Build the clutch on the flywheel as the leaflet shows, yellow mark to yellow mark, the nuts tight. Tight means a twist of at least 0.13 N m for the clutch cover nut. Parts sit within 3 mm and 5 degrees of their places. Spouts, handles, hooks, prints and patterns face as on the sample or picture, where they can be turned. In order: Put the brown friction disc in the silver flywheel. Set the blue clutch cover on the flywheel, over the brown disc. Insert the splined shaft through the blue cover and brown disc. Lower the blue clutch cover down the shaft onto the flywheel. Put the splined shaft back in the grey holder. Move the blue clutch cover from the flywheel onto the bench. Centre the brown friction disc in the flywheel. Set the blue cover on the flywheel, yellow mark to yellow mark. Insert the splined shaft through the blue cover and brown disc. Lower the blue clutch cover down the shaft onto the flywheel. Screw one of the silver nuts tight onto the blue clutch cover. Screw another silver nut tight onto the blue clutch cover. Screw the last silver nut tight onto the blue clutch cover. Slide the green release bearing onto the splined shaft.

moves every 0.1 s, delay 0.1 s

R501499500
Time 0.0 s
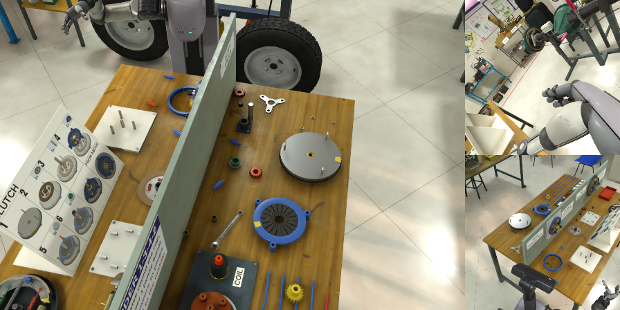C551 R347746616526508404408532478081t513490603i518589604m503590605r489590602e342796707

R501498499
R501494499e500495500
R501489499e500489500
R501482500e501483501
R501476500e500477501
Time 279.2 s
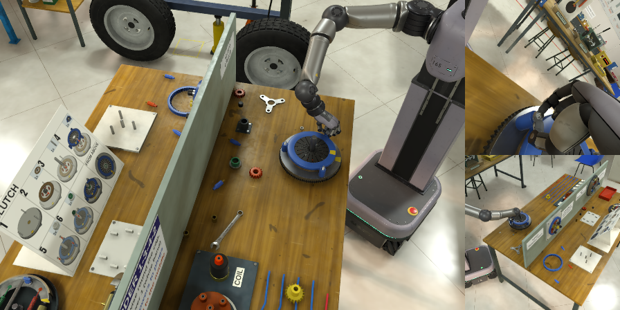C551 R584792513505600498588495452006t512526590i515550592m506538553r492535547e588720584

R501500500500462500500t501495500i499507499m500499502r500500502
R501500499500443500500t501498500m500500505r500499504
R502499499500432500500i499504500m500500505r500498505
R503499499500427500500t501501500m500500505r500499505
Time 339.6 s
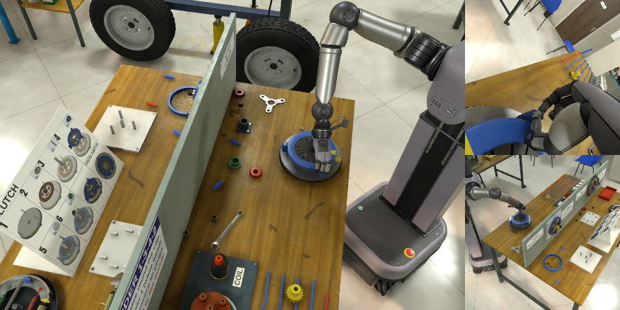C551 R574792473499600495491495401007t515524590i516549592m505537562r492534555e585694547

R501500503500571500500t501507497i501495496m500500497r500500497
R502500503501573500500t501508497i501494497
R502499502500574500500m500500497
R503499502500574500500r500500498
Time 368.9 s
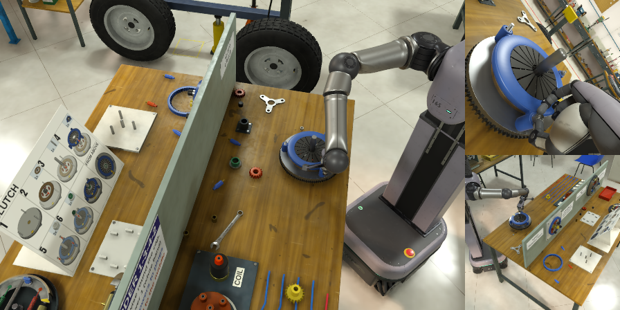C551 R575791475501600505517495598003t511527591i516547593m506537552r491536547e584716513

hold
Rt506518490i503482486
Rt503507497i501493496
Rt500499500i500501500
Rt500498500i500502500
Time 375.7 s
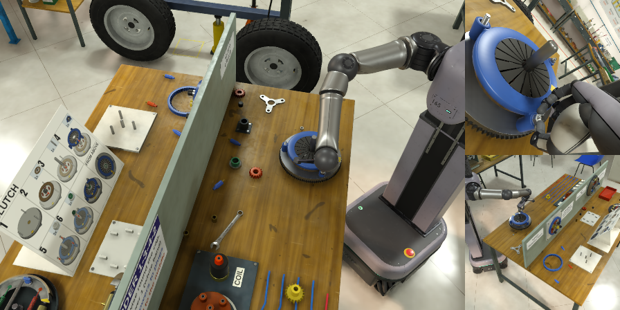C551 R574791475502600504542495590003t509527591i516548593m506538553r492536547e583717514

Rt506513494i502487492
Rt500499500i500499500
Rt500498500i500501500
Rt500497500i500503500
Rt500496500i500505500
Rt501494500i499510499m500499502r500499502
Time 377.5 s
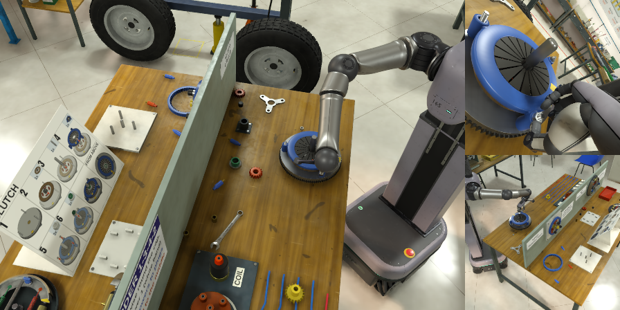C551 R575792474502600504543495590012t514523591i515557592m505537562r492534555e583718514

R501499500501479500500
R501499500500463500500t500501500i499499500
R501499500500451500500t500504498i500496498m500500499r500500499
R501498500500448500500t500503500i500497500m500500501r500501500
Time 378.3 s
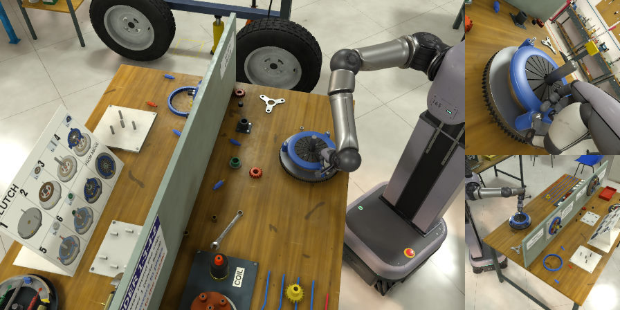C551 R575791475499600505477495597005t514526591i515552592m505536563r492534556e584712513

Ri501495500
Ri501495500
Rt500499500i500498500
R501499499500501500500t500504498i500496497m500500499r500500499
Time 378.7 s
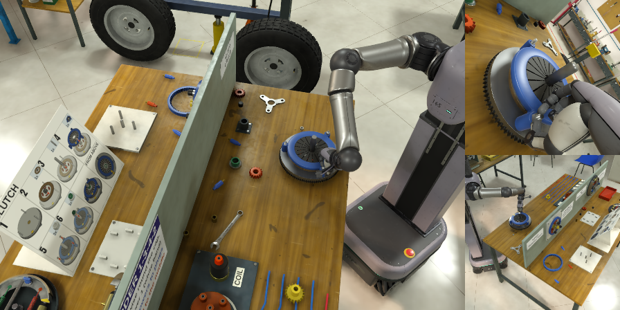C551 R575791475499600505479495598004t514524590i515547592m505536563r492534556e584712513

R501500499m500500498r500500498
R501500499500502500500t501505499m500500498
Ri501495498m500500498r500500498
Rt500505499i501494497m500500498
R501500500500501500500t501506498i502493496r500500498
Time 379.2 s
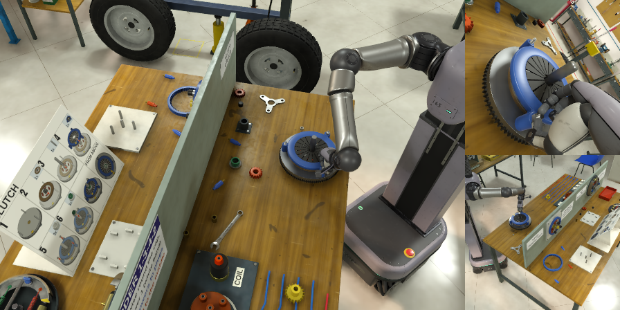C551 R575791475499600505481495598003t514526590i515547592m505537560r492534553e584712513

Rt501507498i502492496
R501500500500501500500
R501500500500502500500t501508497i501491495m500500499r500501499
hold
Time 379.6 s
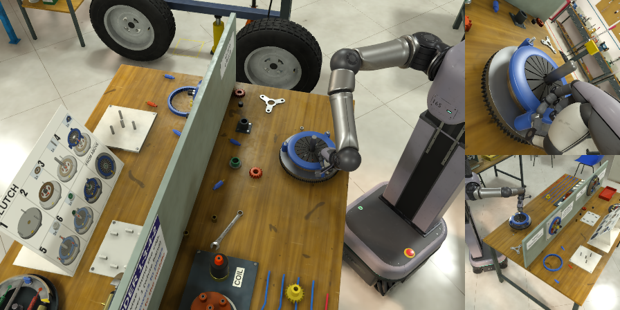C551 R575791475499600505482495598003t515526590i518547592m505537559r492534552e584712513

Rt500510496i499490494m500500498
R500500499501501500500
Rt501511495i497490494
R501500499501501500500t502512494i497489493r500500499
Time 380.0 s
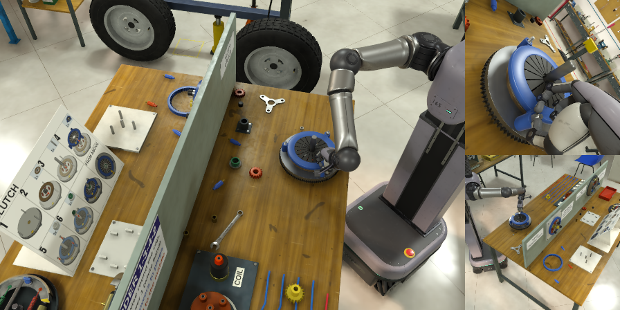C551 R574791475499600505484495599002t514527591i520546592m505537557r492535551e584713513

R502501500500501500500
Rt504513493i502487492
R503501499500501500500
R502501499500501500500t504515492i503486491m500501499
R502501499500502500500
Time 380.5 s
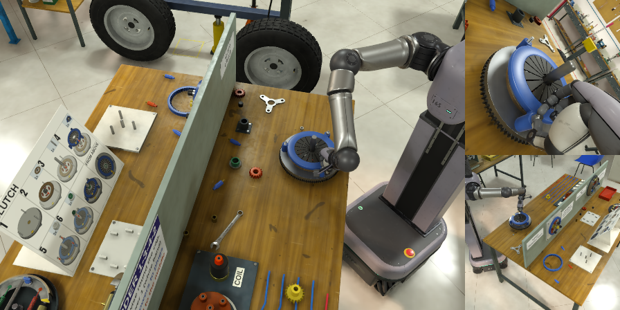C551 R574791475499600505485495599003t514526591i515547592m505536557r492535550e584713513

Rt504516492i503485490r500500499
hold
R502501499500501500500t504517491i503484489m500500499
R502501499500502500500
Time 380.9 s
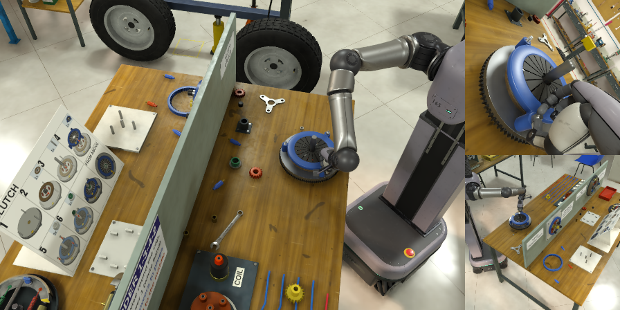C551 R575791475499600505487495599003t514526591i516547592m505537556r492535549e584713513

R502501499500505500500t504518490i503483488r500501499
R502501499500509500500
R502501499500512500500t504519489i503482487m500500499
R502501499500515500500
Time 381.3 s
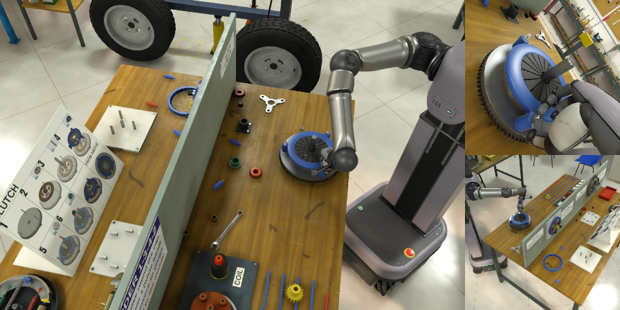C551 R575791475500600505494495600003t513526591i516547592m505537555r492536549e584713513

R502501499500516500500t505520488i504481486
R502501499500517500500
R502501499500517500500t506521486i504480484m500500499r500500499
R503501499500517500500
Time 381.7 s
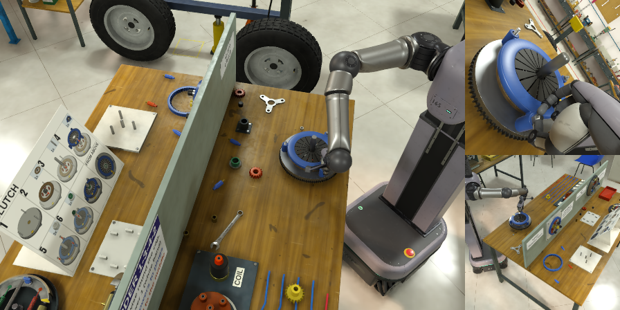C551 R574791475501600505511495599003t512526591i516547593m505537554r492536548e584715513

R503501499500517500500t507523485i505479483e499508502
R503501499500516500500
R503501499500512500500t508523484i505478482m500500499
hold
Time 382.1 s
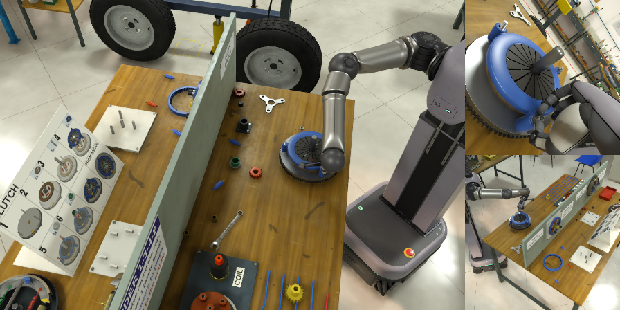C551 R574791475501600505528495596003t510527591i516547593m505537553r492536548e584716513

hold
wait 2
R503501499501501500500t505513493i502487492
Rt500499500i500499500
Rt500498500i500501500
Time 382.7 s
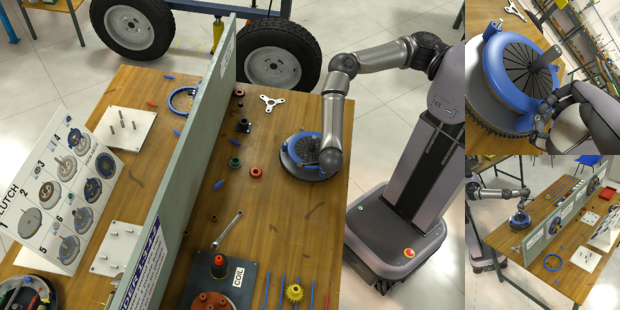C551 R574791475501600505529495595003t510527591i516547593m505537553r492536548e584717513

Rt500497500i500503500
Rt500496500i500504500
Rt501493500i499510499m500499502r500499502
Rt502498500m500500505r500499504
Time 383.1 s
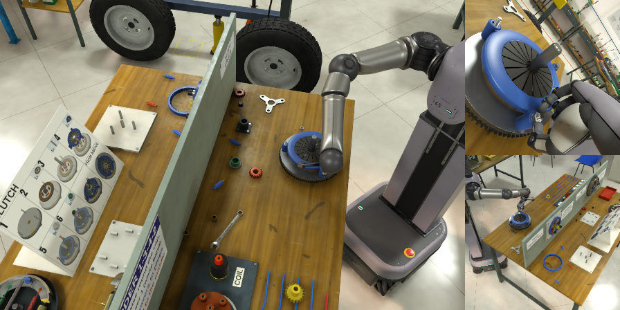C551 R575791474502600505530494595010t511522591i516552593m505537553r492535548e584717513

Rt503500500i499505499m500500505r500498505
Rm500500505r500499505
Rm500500505
Rt501501500r500500503
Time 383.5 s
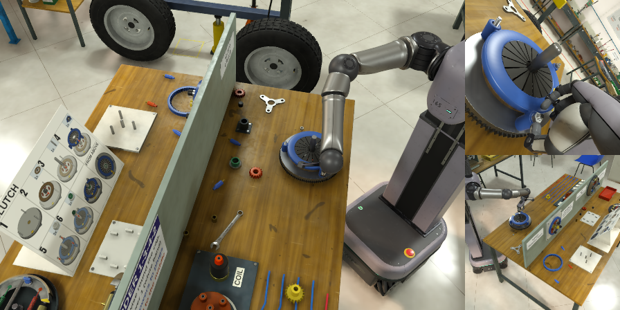C551 R575791474502600505530494595013t513522591i515557592m505537560r492534554e584717513

hold
Rm500500501
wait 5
R501500500499498500500
R501500500499493500500t500501500i499499500
R501500500499479500500t500504498i500495498r500500499
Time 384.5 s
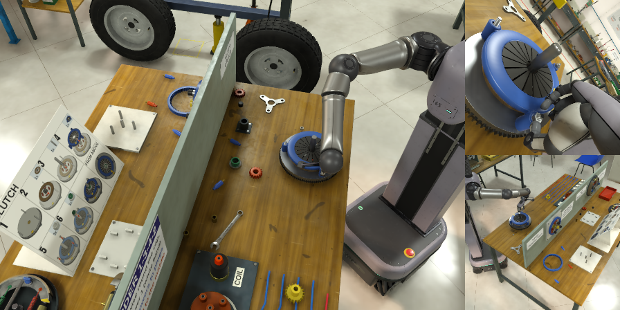C551 R575792474502600505529495596012t514522591i515557592m505537562r492534556e584717513

R501500500500466501500t500503500i500496500r500500499
R501499500500467501500t501504500i501495500r499500500
R502499500500478500500i500496501r500500501
R501499500500492500500t500502500i500495500
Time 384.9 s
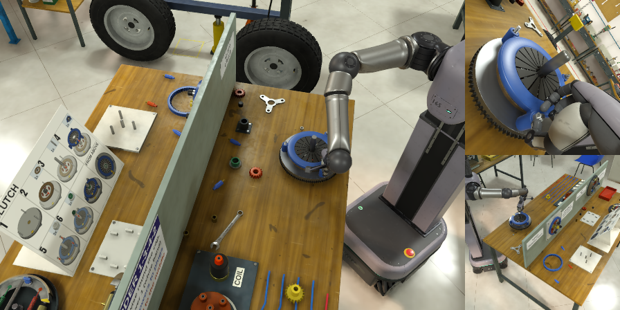C551 R575792474500600505497495600005t515526591i515552592m505537562r491534555e584714513

R501499500500501500500t500497500i501495500
Ri501495500
Ri501495500
R501499500500502500500t500508496i501493495m500500499r500500499
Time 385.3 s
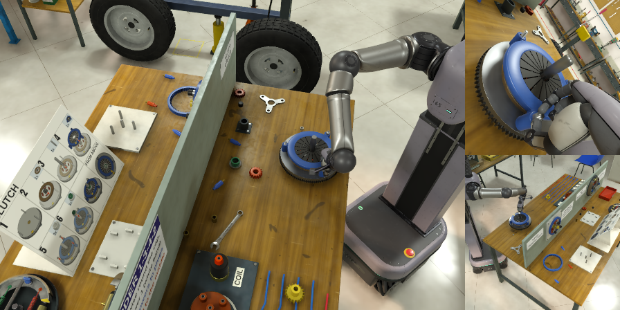C551 R575792475500600505497495600005t515524591i516547592m505537562r492534556e584714513

R501500499t502518491i503486489m500500497r500500497
Rt503523487i505481483
R501500499500501500500m500500497
Rt503523487i505479483m500500497r500500498
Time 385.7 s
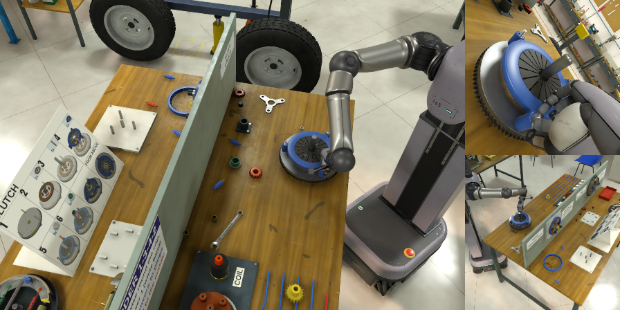C551 R575792475500600505498495600003t514527590i515547592m505537559r492534553e584714513

R501500500500502500500i505478482r500500498
Rt503522486m500500497r500500498
Rr500500498
hold
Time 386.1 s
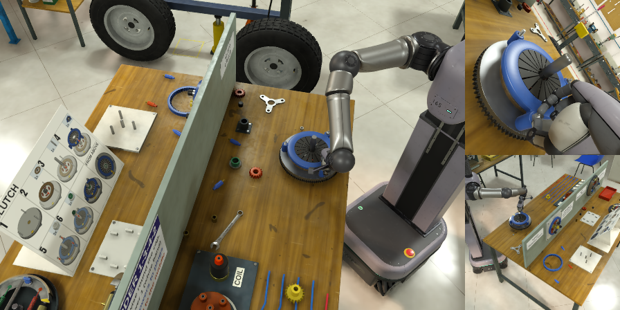C551 R575791475500600505500495600003t514527590i516547593m505537556r492534551e584714513

R501500500500501500500i505478481m500500498r500500498
R501500500500502500500
hold
Rm500501499r500501498
R501501500500502500500
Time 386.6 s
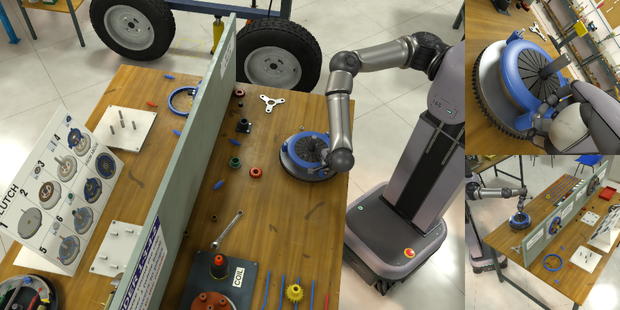C551 R575791474500600504501496600002t514527590i516547593m506537554r492534549e584714513

hold
hold
R501501500500501500500r500501499
hold
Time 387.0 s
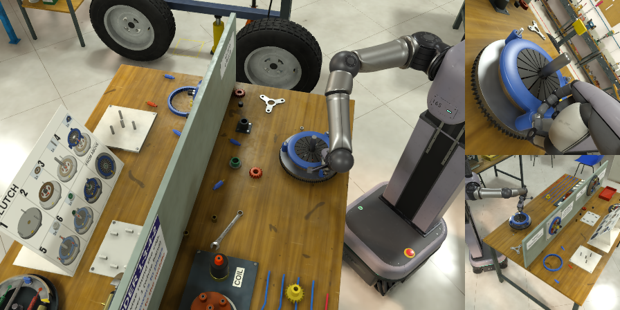C551 R575791474500600504503496600003t514527590i516548593m505538553r492536547e584715513

R501501500500502500500
hold
hold
R502501500501502500500
hold
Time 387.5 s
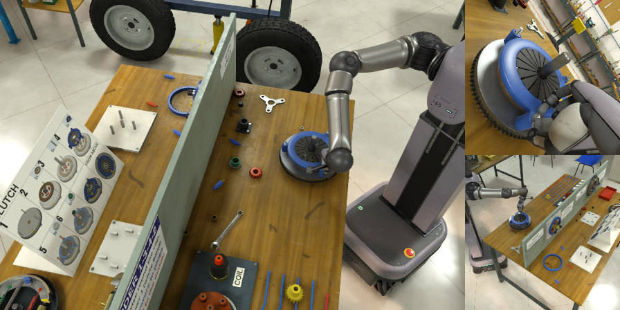C551 R575791474500600505505495600003t514527590i516548593m505538553r492536546e584715513

R502501500500502500500
R502501500500505500500
R502501500500509500500
R502501499500513500500
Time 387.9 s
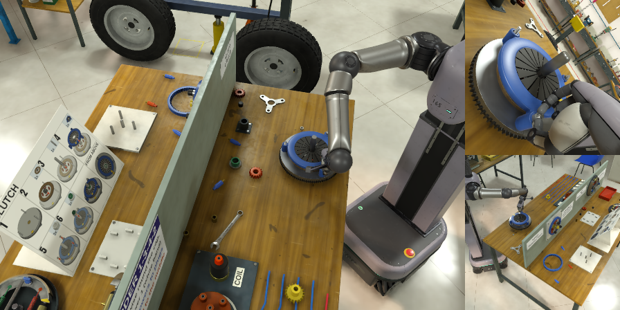C551 R575791474500600505509495600003t513527590i516548593m505538553r492536546e584715513

R502500499500515500500
R502501499500516500500
R502501499500516500500
R502501499500517500500
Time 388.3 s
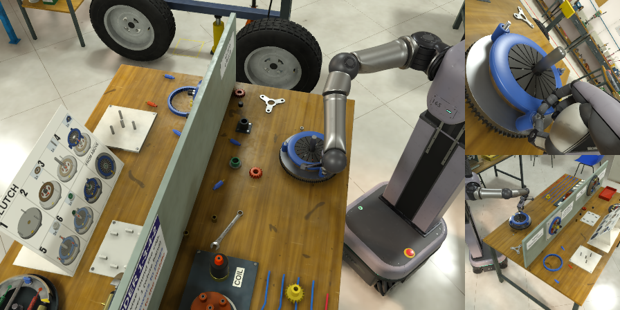C551 R574791474501600505526495596003t511527590i516548593m505538553r492536546e584716513

R502501499500517500500
R503501499500517500500t507522485i505478481
R503501499500516500500
R503501499500512500500
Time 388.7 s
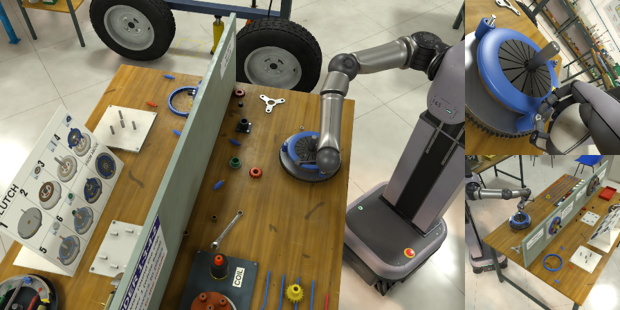C551 R574791474502600504541495591003t510527590i516548593m505538553r492536546e583717514

hold
hold
Rt510522485
hold
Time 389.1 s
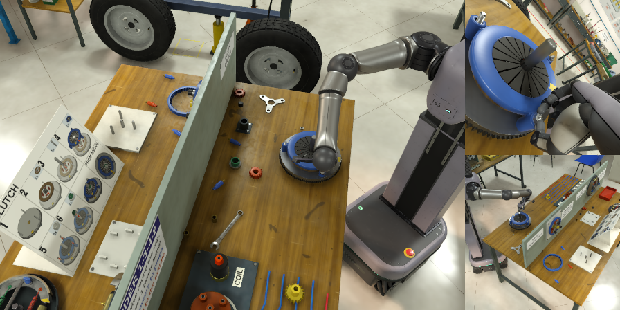C551 R574791474502600504546495589003t509527590i516548593m505538553r492536546e583718514

hold
Rt506512494i502487492
Rt499500500i500499500
Rt500498500i500501500
Rt500497500i500503500
Rt500496500i500505500
Rt501493500i499510499m500499502r500499502
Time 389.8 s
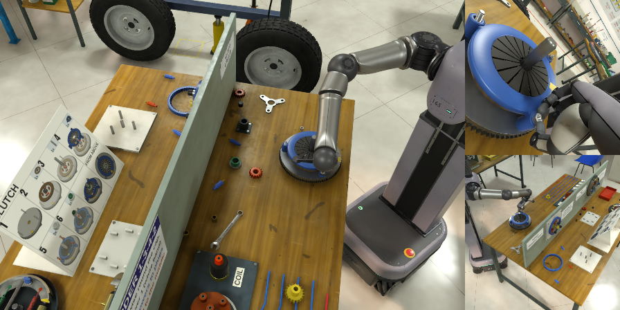C551 R575792474502600504547495588006t509525590i516550593m505538553r492536546e583718514

Rt503495500i498510499m500499505r500499504
Rt504498500i498506499m500498506r500499504
Rt504500500m500499506r500499505
Ri500499499m500500504r500499505
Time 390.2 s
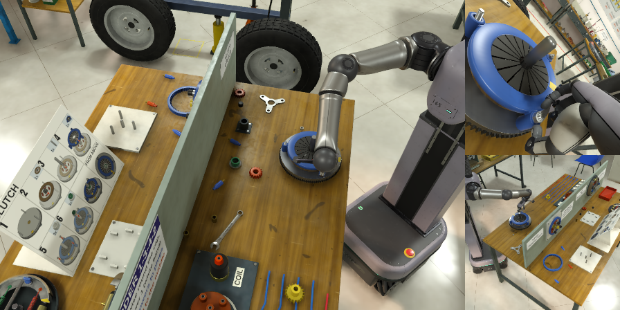C551 R575792474502600504547495588015t512520590i514559592m505536558r492535550e583718514

R501496499m500501503
R501491500r500500503
R501482500
R502474500e500481505
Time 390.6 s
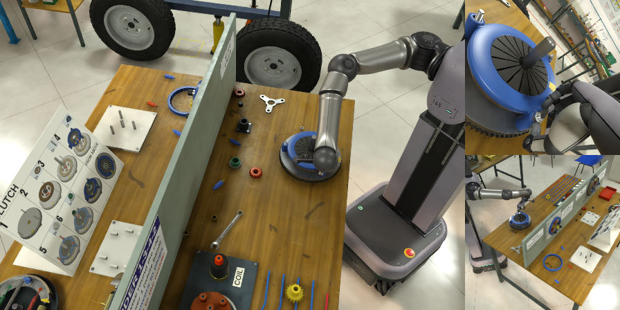C551 R575790474502600504547495588015t514520590i514558591m505537562r492534555e583717514

R502473500e500481502
R501481500e501484501
R501490500e500494500
Re500499501
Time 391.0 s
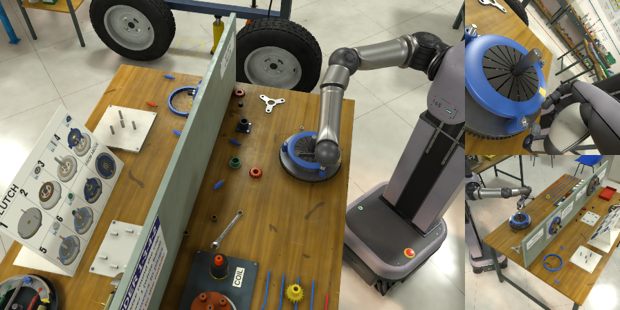C551 R575783474502600504547495588015t514520590i514558591m505537562r492534556e583712515

hold
hold
R496481511500496500500e500481509
R490464523500491500500e501463518
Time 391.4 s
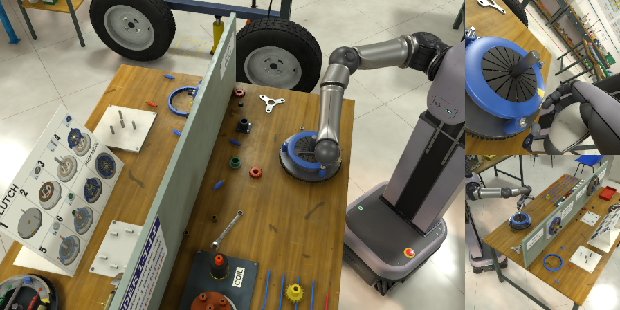C551 R575783474502600504547495588015t514520590i514558591m505537562r492534556e583711515

R484453538500488500500e504447528
R482454548500487500500e506447536
R481462556500486500500e508453542
R482473562501486500500e508465549
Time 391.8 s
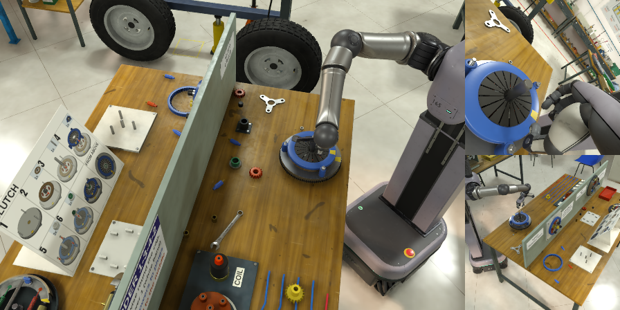C551 R570770486501600504535496594015t514520590i514558591m505537562r492534556e584695526

R485487566501486500500e507478554
R488500568501486500500e506490558
R493514567501486500500e505501558
R496526564501486500500
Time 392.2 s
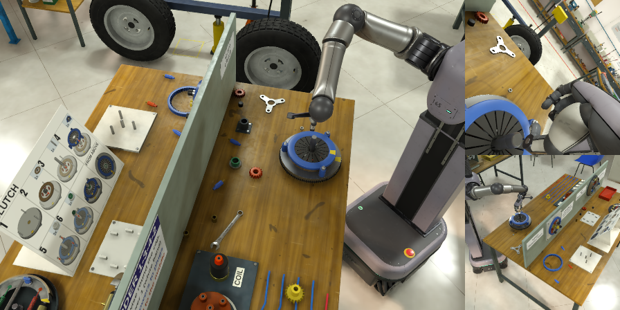C551 R564766507501600504520496598015t514520590i514558591m505537562r492534556e586690544

R500538557501486500500
R503546551501486500500
R505554544500486500500
R506559538500486500500
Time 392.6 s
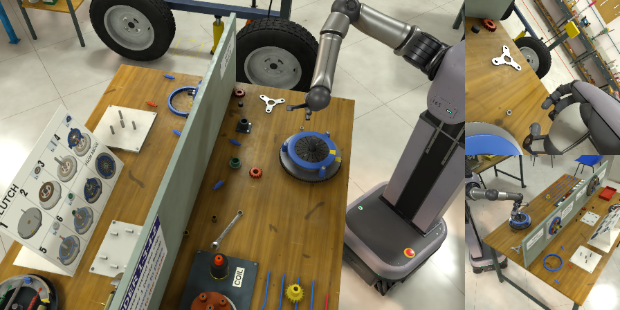C551 R564780527500600505503495600015t514520590i514558591m505537562r492534556e587695557

R506563532500486500500
R506562526501487500500
R505545517501490500500
R503525509
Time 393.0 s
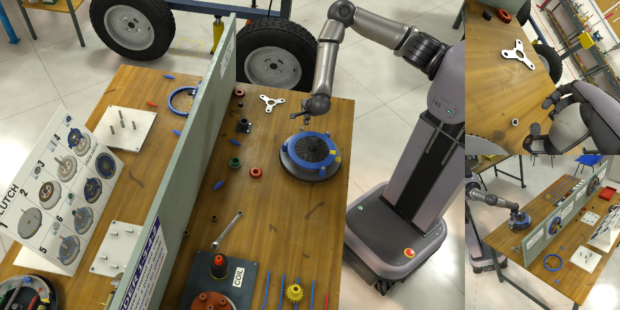C551 R565797536500600505490495599015t514520590i514558591m505537562r492534556e585703558

hold
R501502500
hold
hold
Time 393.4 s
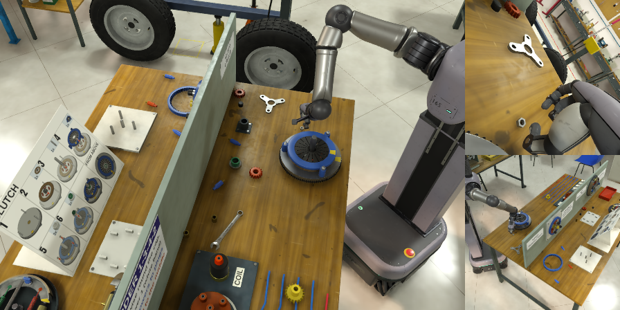C551 R566802537500600506487494599015t514520590i514558591m505537562r492534556e585704557

R501502499500493500500
R501505500499486500500
R501507500499480500500
R501509500499478500500
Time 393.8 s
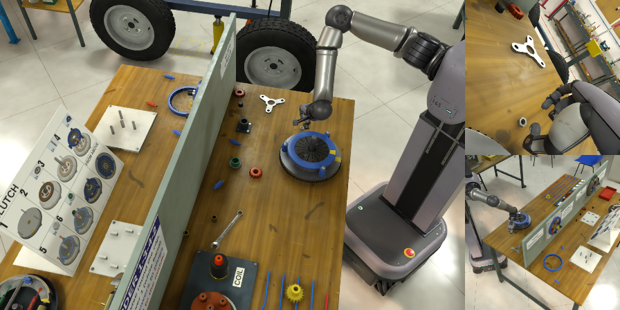C551 R565803537499600505478495598015t514520590i514558591m505537562r492534556e585704558

R501511500500479501500
R501514499500481500500e499506501
R501518500500487500500e497511497
R501521500500493500500
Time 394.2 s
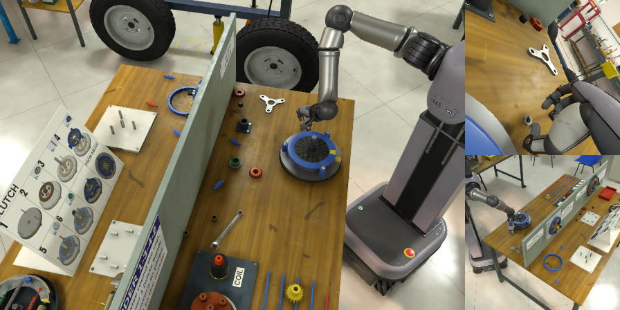C551 R565807537498600504457495590015t514520590i514558591m505537562r492534556e585705558

R501517500
hold
hold
hold
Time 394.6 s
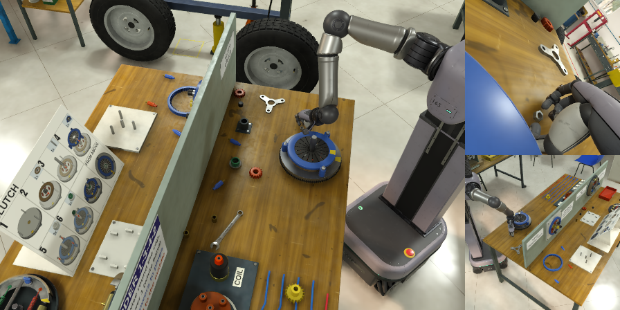C551 R565811537498600504453495588015t513520590i514558591m505537562r492534556e584708556

Rt501500501
hold
Rt501504501i500495501
Ri500495500
Rt501504500i501495500
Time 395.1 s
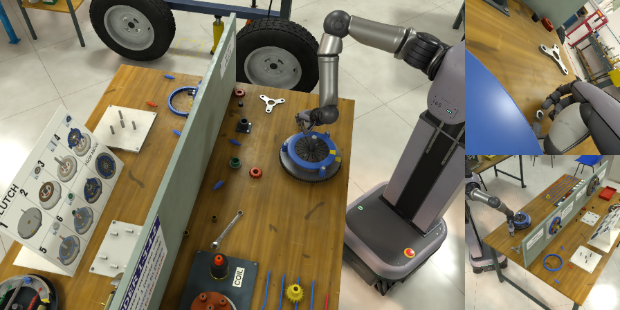C551 R566811537497600504453495588012t514522590i514556592m505537562r492534556e584708556

Ri501495500
Rt501502500i501495500
Rt500502500i500495500
Rt500503500i500495500
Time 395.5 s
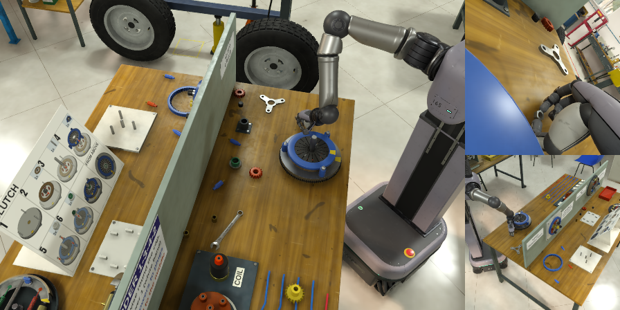C551 R565812537497600504453495588006t514525590i515550591m505537562r492534556e584708556

Ri500495500
Rt501500500i500499499
Rt501502499i501497498m500500498r500500498
Rt501505498i501495497m500500497
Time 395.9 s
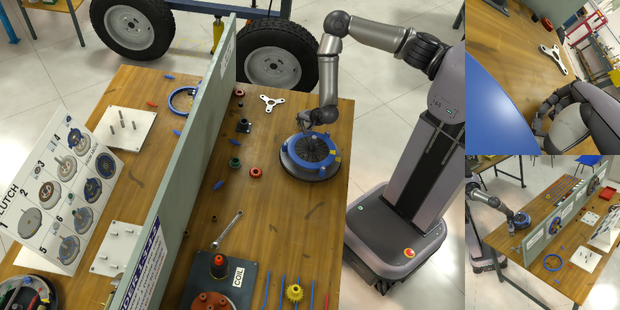C551 R565812537497600504453495588004t515526590i515548591m506537562r492534556e584708556

Rr500500497
Rt501506498i501494497m500500497
Rr500500498
R501498499m500500497r500500498
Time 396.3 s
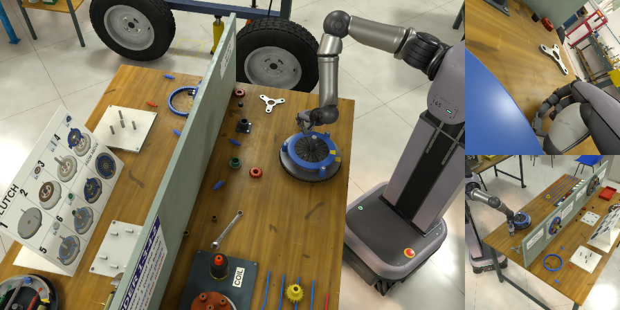C551 R566812537497600504454495588003t515526590i516548591m506537558r492534552e584708556

R501494499r500500498
R501490499
R501488500m500500498r500500498
R500478498500497500500
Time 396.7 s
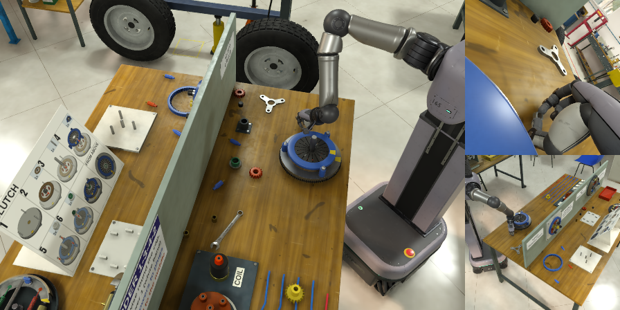C551 R566809537498600504454495588003t515526590i516548591m506537556r492534550e584706557

R498463495500492500500
R495448489500487500500m500501498r500501498
R493440485500485500500
R492440479500484500500
